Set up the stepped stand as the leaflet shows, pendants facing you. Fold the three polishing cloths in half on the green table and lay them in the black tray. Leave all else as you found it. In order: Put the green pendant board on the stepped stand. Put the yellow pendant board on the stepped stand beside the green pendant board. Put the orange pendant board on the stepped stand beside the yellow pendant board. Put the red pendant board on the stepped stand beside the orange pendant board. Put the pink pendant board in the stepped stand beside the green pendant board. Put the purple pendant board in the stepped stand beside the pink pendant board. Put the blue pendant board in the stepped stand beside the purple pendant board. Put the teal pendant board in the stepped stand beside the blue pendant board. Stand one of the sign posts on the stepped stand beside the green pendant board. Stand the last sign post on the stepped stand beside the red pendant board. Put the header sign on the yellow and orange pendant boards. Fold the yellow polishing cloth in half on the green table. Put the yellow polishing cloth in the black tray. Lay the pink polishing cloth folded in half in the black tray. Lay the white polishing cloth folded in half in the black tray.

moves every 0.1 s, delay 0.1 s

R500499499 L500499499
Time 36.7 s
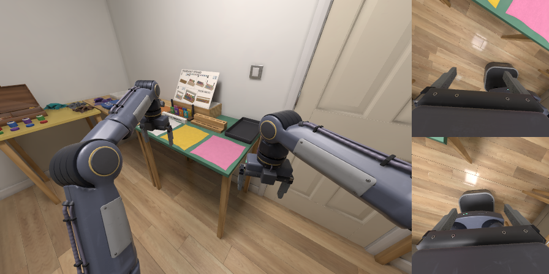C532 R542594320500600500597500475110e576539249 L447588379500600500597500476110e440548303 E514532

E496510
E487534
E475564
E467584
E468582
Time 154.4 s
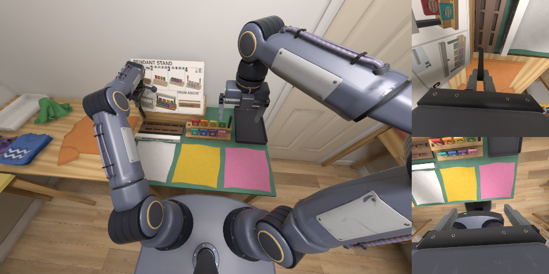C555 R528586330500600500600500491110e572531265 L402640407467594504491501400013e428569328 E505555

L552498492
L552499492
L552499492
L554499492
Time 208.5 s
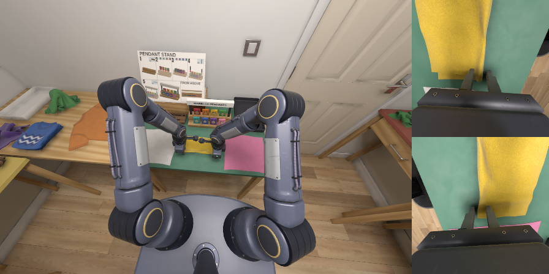C555 R516688348501600505509494599025e550564319 L465688355500600504491504401028e446559325 E505555

hold
R500501500500500500495 L500501499500500500494
R500501501
R501502501500500500491 L500501499500500500488
R501501501
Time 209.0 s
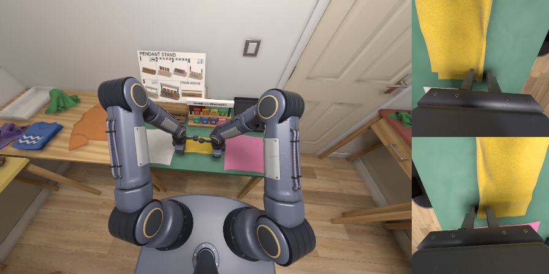C555 R516688349501600506509494599025e549564319 L465688355500600504491504401028e446559325 E505555

R501501501499500501491 L500501499499500500482
R501502501
R501502503500500500494 L500501499500500500479
R501502503
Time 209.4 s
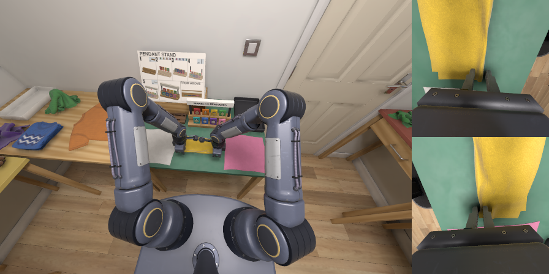C555 R516688350500600505509495599004e551565320 L465688356500600504491504400018e446559325 E505555

R501501502 L500501498499500500495
hold
L500502500
hold
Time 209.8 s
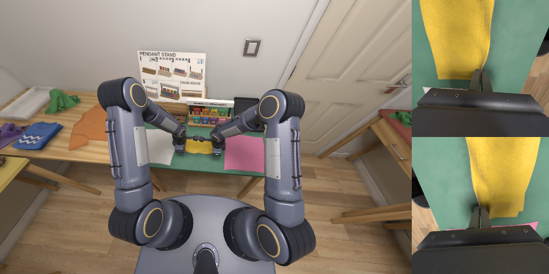C555 R516688351501600505509495599003e551565320 L465688355500600503491503400004e446559325 E505555

L500501500
R501502501
hold
hold
R501501500
hold
hold
hold
R501502500
hold
hold
hold
R501501500
hold
hold
R501502500
hold
hold
hold
R501501500 L500502500
hold
L500501500
R501502500
hold
hold
hold
R501501500
hold
R501502500
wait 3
L500502500
hold
L500501500
hold
R501501500
hold
hold
R501502500
hold
hold
L500502500
hold
L500501500
R501501500
hold
hold
R501498501500500500500 L500498501
R501494502499500500500 L500494502
R501488503 L501488503
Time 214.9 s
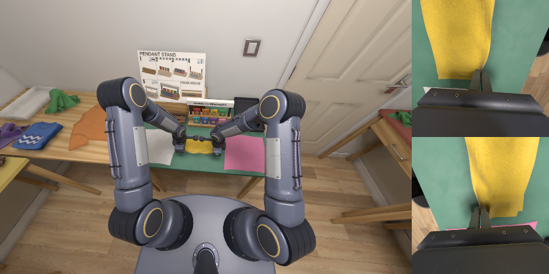C555 R516688351501600505509495599003e551565320 L465688356500600503491503400003e445559325 E505555

R500483503498500501500 L501483503499500500500
R500479504497500501500 L501479504498500500500
R501477506497500500500 L500477506
R501475507498500500500 L501475508499500500500
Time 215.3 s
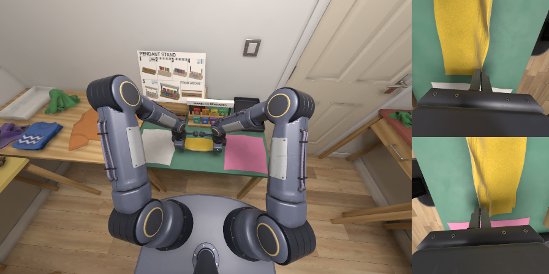C555 R516681353500600501509499600003e555563318 L466680357500600501491501400003e443556322 E505555

R501473509 L501473508
R502472510 L501471509
R502471510 L501471510
R502470511 L501470511
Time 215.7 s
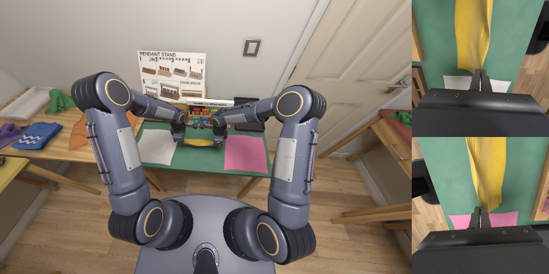C555 R517669357500600500509500600003e559560315 L466669361500600501491501400003e440552317 E505555

R501470511 L501470510
R502472510 L502472510
R501476508 L501475509
R501480507 L501480507
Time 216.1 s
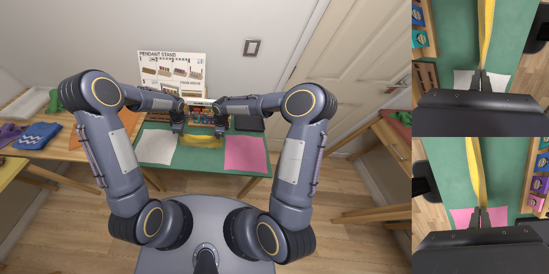C555 R517657361500600500509500600003e561556312 L466657366500600501491501400003e438548313 E505555

R501483506 L501483505
R501487504 L501487504
R500491502 L500491503
R500495500 L500495501
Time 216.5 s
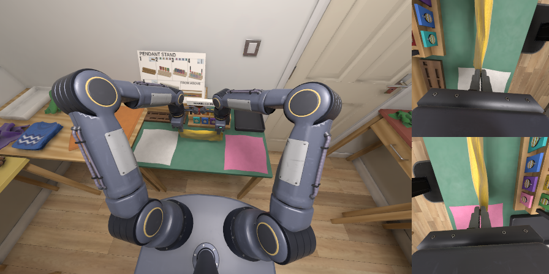C555 R518651364500600500509500600003e562555311 L466651369500600501491501400003e437547311 E505555

hold
hold
hold
hold
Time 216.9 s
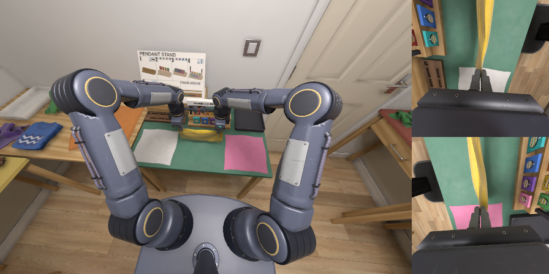C555 R518650364500600500509500600003e562554310 L466650369500600501491501400003e437547311 E505555

hold
hold
hold
hold
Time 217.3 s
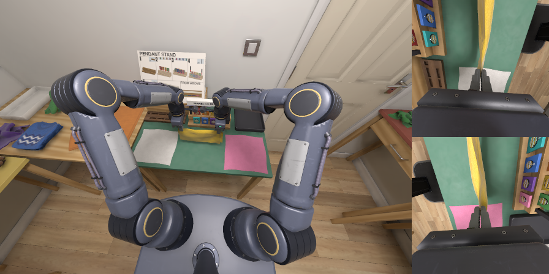C555 R518650364500600500509500600003e562554310 L466650369500600501491501400003e437547311 E505555

hold
hold
hold
hold
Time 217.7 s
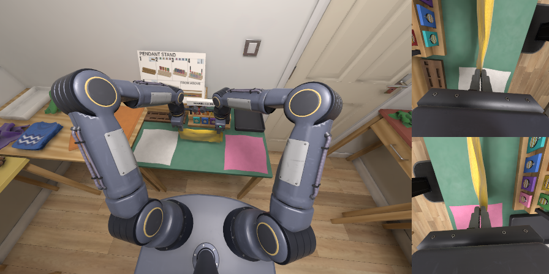C555 R518650364500600500509500600003e562554310 L466650369500600501491501400003e437547311 E505555

hold
B500499501
B499496504
B499490509
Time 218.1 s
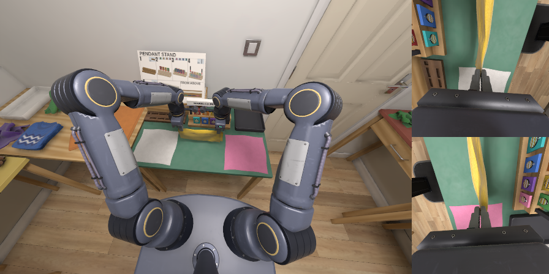C555 R518650364500600500509500600003e562554310 L466650369500600501491501400003e437547311 E505555

L501499498 B498483515
B497476520
B496470526
B495464531
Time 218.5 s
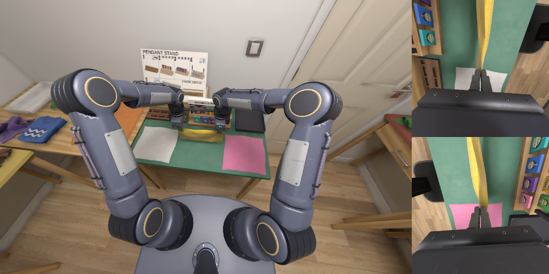C555 R518650364500600500509500600003e561554310 L467650369500600501491501400003e437547311 E505555

B495458536
B495453540
B494448545
B494444548
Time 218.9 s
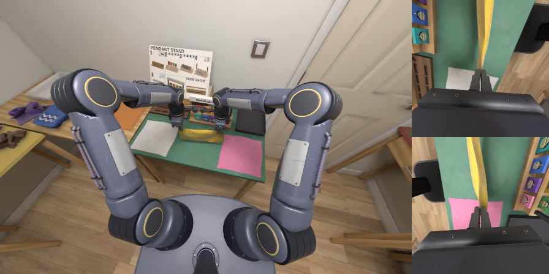C555 R518650364500600500509500600003e561554310 L467650369500600501491501400003e436547312 E505555

B494440552
B494435556
B493432559
B493429562
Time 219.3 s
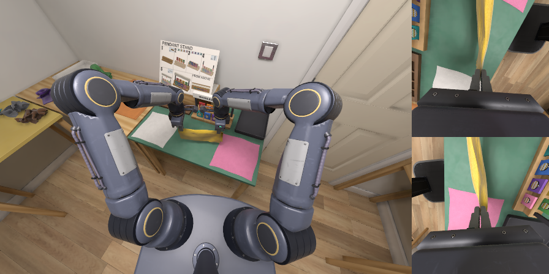C555 R518650364500600500509500600003e560554310 L467650369500600501491501400003e436547313 E505555

B493426564
B493424565
B493423566
B493425565
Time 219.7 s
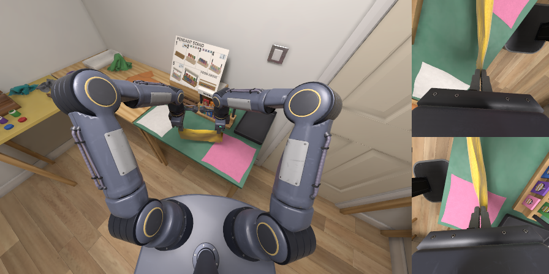C555 R518650364500600500509500600003e559554310 L466650369500600501491501400003e435547313 E505555

B493424566
B493423566
B493425565
B493426564
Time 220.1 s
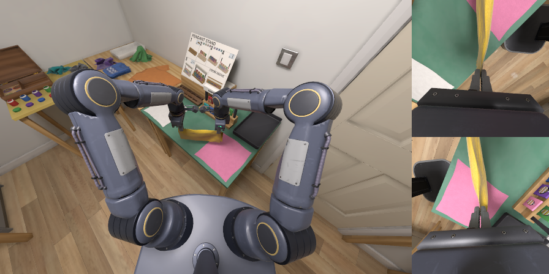C555 R518650364500600500509500600003e560554310 L467650369500600501491501400003e435547314 E505555

B493431560
B494434557
B494436555
B494439553
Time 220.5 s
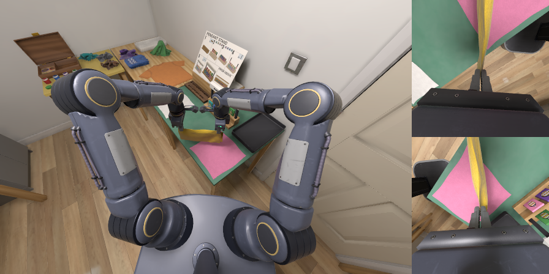C555 R518650364500600500509500600003e560554310 L466650369500600501491501400003e436547313 E505555

B494444548
B494449544
B494453540
B495459536
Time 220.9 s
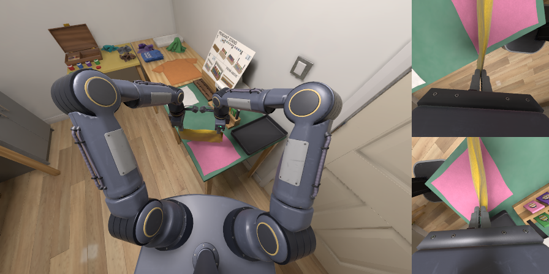C555 R518650364500600500509500600003e561554311 L466650369500600501491501400003e437547311 E505555

B496464532
B497471526
B497477519
B497483514
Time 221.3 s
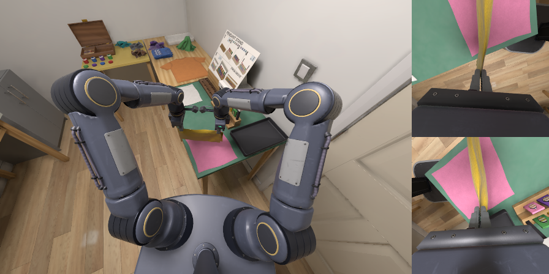C555 R517650364500600500509500600003e561554311 L466650369500600501491501400003e437547311 E505555

B498490509
hold
hold
hold
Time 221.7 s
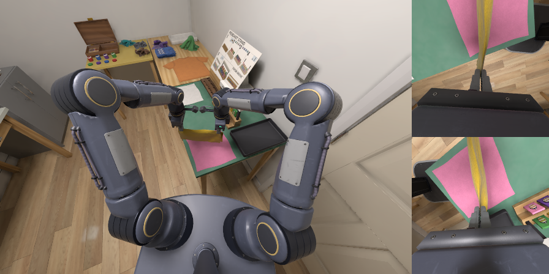C555 R518650364500600500509500600003e561554311 L466650369500600501491501400003e437547311 E505555

hold
hold
hold
R504499500501499500500 L504499499501499500500
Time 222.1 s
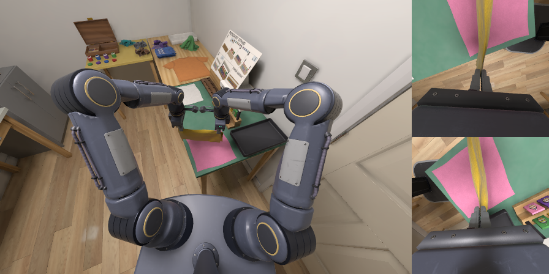C555 R518650364500600500509500600003e562554310 L466650369500600501491501400003e437547311 E505555

R507499501501499499500 L508499498
R512499502502498498500 L512498498501498501500
R515498503503497498500 L515498497502497501500
R520498503503496498500 L520498497503496500500
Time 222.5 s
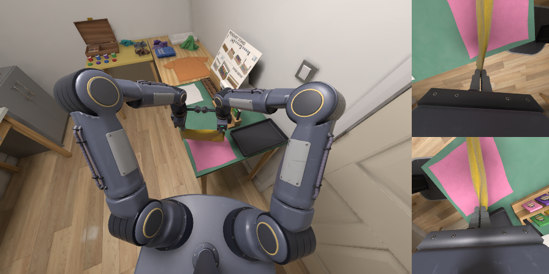C555 R521650365501600502507498600003e563554310 L470650369499600502493502400003e439546311 E505555

R523498504503496497500 L524498496503495500500
R527498506504495497500 L528498496503494501500
R530498507505494496500 L531498496504494501500
R535497508506494495500 L535497496505493501500
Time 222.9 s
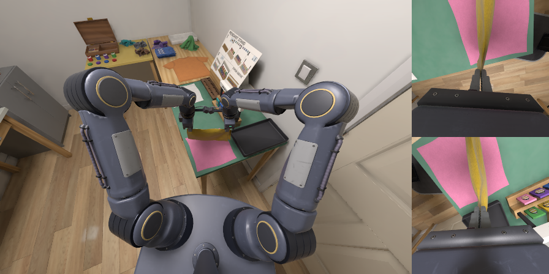C555 R531650368505600507500493600003e566552307 L480649367498600506501506400003e444545310 E505555

R536496509507494495500 L537497496505493501500
R537497509507493495500 L539497496505493501500
R538497511506492495500 L539497497505492501500
R538498512506492495500 L539498499505492501500
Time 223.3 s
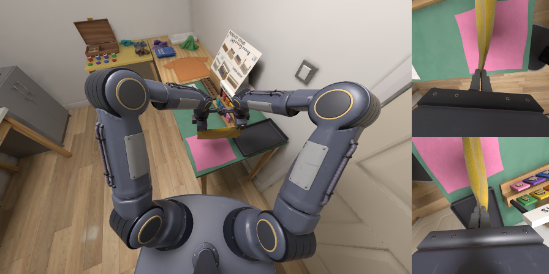C555 R546649372511598517489484598003e571550303 L496648366496599513511514402003e455545310 E505555

R536498514507493495500 L538498502505492501500
R533499514506494496500 L535499504505493501500
R532498515505495496500 L534499505504494500500
R529499516504497497500 L530500507503496500500
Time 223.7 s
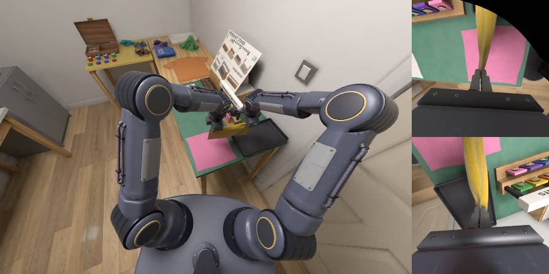C555 R561648378515595527479477595003e577550301 L511648367492598519521521404003e468547310 E505555

R528500517504498498500 L529501509503497500500
R527501516503498498500 L527501511504497500500
R527500518503498498500 L528501511504497500500
R525501519503498498500 L527501513503498500500
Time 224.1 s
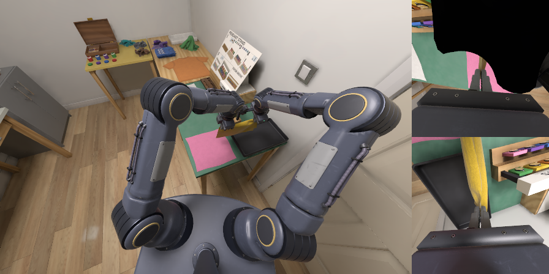C555 R573649385517593532475473593003e580552302 L523649372491597523526525407003e478551311 E505555

R525502520504498498500 L527502515503498500500
R525502521504498497500 L526502516503498500500
R525501520503498497500 L526502515503497500500
R524501519503498498500 L526501515503497500500
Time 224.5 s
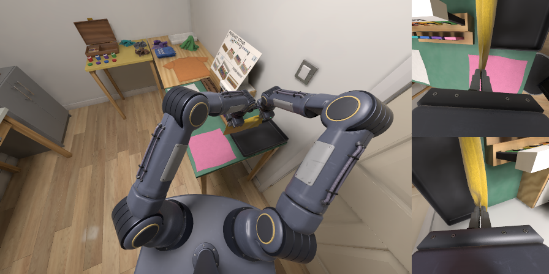C555 R584650394519591536471470591003e584557304 L535650378490596527529529409003e487559314 E505555

R523501519503498498500 L525502515503498500500
R521501518503499498500 L522502513503498500500
R518501516503499499500 L519501511503498500500
R515500512502499499500 L515500509502498500500
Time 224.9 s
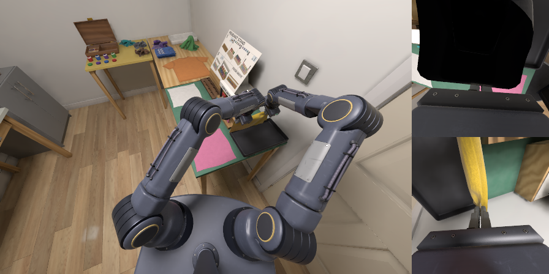C555 R593651402520590540468467589003e587562308 L545651384488595530532532411003e496569316 E505555

R512499509502499499500 L513500508502499500500
R508499507502499499500 L509500506
R506500505 L506500503501499500500
hold
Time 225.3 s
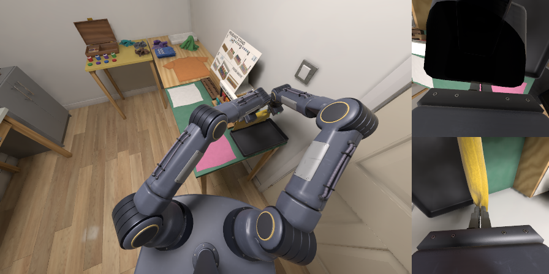C555 R598651406520588542467465588003e589566309 L551651387488594532533534412003e501577317 E505555

hold
R499498499
hold
hold
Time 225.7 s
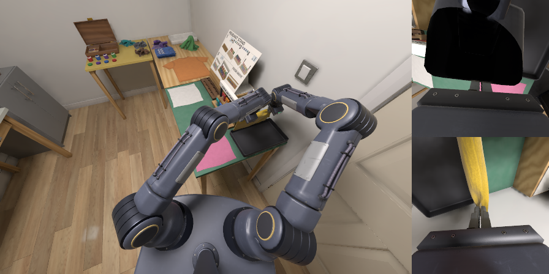C555 R599651406520588543467465588003e589566310 L551651388487594532534534412003e502578317 E505555

L499499499
R498498499
R497498499 L499499499
hold
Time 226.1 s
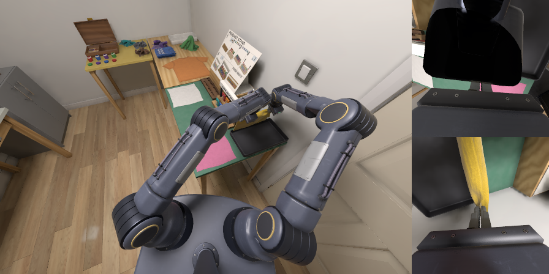C555 R599651406520588543467465588003e589566310 L551651388487594532534534412003e502578317 E505555

hold
hold
hold
hold
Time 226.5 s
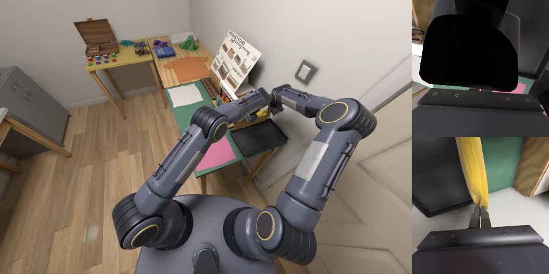C555 R599651406520588543467465588003e589566310 L551651388487594532534534412003e502578317 E505555

hold
hold
hold
hold
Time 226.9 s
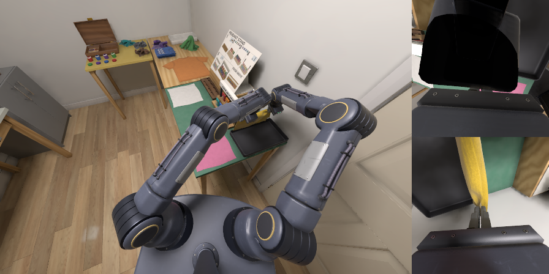C555 R599651406520588543467465588003e589566310 L551651388487594532534534412003e502578317 E505555

hold
R501500497 L500501497
R503503494 L502503494
R505505491 L504505491
R506508489 L504507490
R506510489500500499500 L503510489
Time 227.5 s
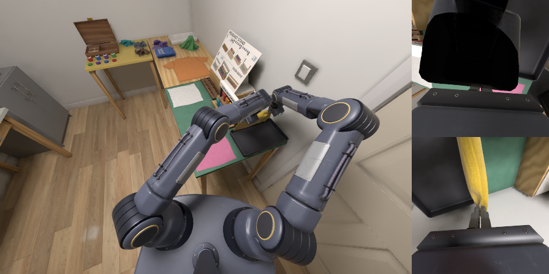C555 R600652405520588543467465588003e590566309 L552652386488594532534534412003e503578316 E505555

R504512489 L503512489
R503512489 L503513489
R504514488 L504514488501501500500
R504514487 L504514487
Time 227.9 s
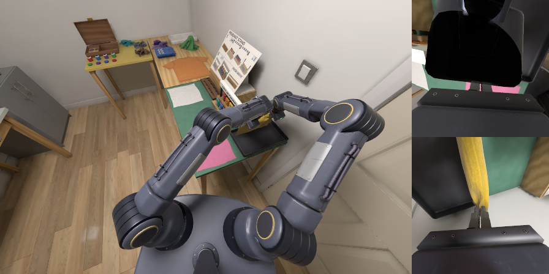C555 R602657401521588542466466588003e591565308 L554657382487594532534534412003e504578315 E505555

R504513487 L503514487
R504513486 L503514487
R504514486 L504514486
R504514486 L504514486
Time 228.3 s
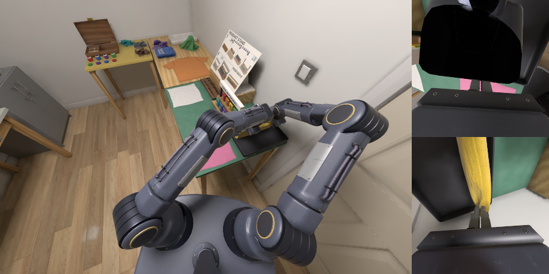C555 R604663396521588542466466588003e592565307 L556663377488594533533535412003e507578313 E505555

R504514486 L504514486
R503513487 L504514486
R504514486 L504514486
R504514486 L503514486
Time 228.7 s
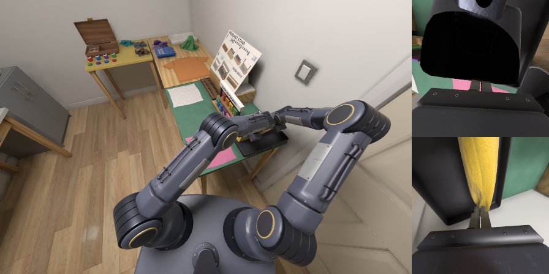C555 R606670390521588542466466588003e593565306 L558670371488594533533535412003e509579311 E505555

R504514486 L504514486
R504513487 L504514486
R504514486 L504514487
R504513487 L503513487
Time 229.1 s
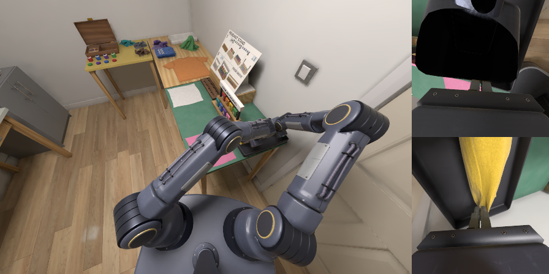C555 R609677384521588542466466588003e593566307 L560677366488594533533535412003e512581309 E505555

R503512488 L503512488
R502510490 L503510490
R502508491 L502509492
R501506493 L501507493
